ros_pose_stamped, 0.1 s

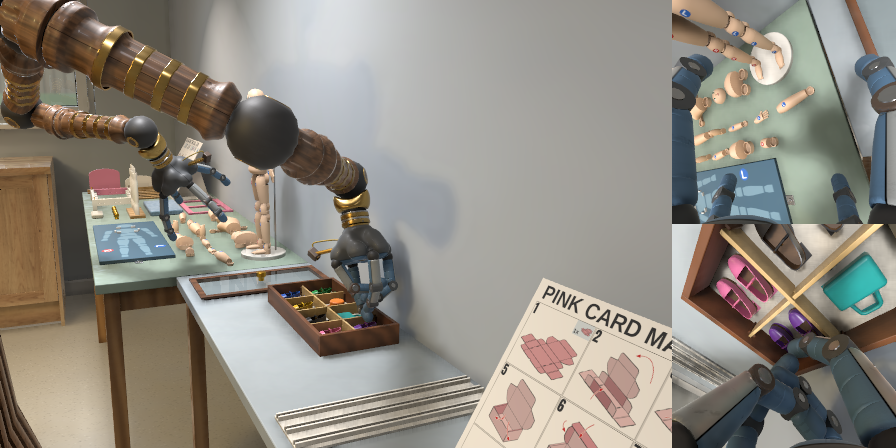R 722 -172 59, 5 -38 -92, 100 7 3, 0, tips 0 35 114, 20 0 179, 1 -8 139, 10 -1 160. L 448 468 180, 52 35 -78, 45 -89 -10, 195, tips 0 110 179, 110 0 179, 0 -110 179, -110 0 179. Base. Camera 279 -1301 500, 30 93 -21, 95 -31 0
right_pose: {position: {x: 0.7222, y: -0.1717, z: 0.0589}, orientation: {x: 0.671, y: 0.714, z: -0.125, w: 0.153}}
right_gripper: {position: 0.0000}
right_thumb: {thumb_x: 0.0000, thumb_y: 0.0353, thumb_z: 0.1135}
right_index: {index_x: 0.0199, index_y: -0.0003, index_z: 0.1787}
right_middle: {middle_x: 0.0011, middle_y: -0.0076, middle_z: 0.1388}
right_ring: {ring_x: 0.0097, ring_y: -0.0014, ring_z: 0.1597}
left_pose: {position: {x: 0.4476, y: 0.4677, z: 0.1797}, orientation: {x: -0.921, y: -0.204, z: -0.308, w: 0.122}}
left_gripper: {position: 0.1954}
left_thumb: {thumb_x: 0.0000, thumb_y: 0.1097, thumb_z: 0.1788}
left_index: {index_x: 0.1098, index_y: 0.0000, index_z: 0.1788}
left_middle: {middle_x: 0.0000, middle_y: -0.1098, middle_z: 0.1788}
left_ring: {ring_x: -0.1098, ring_y: 0.0000, ring_z: 0.1788}
base: {forward: 0.0000, left: 0.0000, turn_left: 0.000}

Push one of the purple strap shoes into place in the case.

right_pose: {position: {x: 0.7218, y: -0.1694, z: 0.0582}, orientation: {x: 0.652, y: 0.729, z: -0.138, w: 0.156}}
right_thumb: {thumb_x: 0.0000, thumb_y: 0.0343, thumb_z: 0.1205}
right_index: {index_x: 0.0196, index_y: 0.0003, index_z: 0.1795}
right_middle: {middle_x: -0.0001, middle_y: -0.0158, middle_z: 0.1278}
right_ring: {ring_x: 0.0206, ring_y: 0.0003, ring_z: 0.1472}
left_pose: {position: {x: 0.4475, y: 0.4671, z: 0.1800}, orientation: {x: -0.921, y: -0.204, z: -0.308, w: 0.123}}
base: {forward: 0.0000, left: -0.0001, turn_left: 0.000}
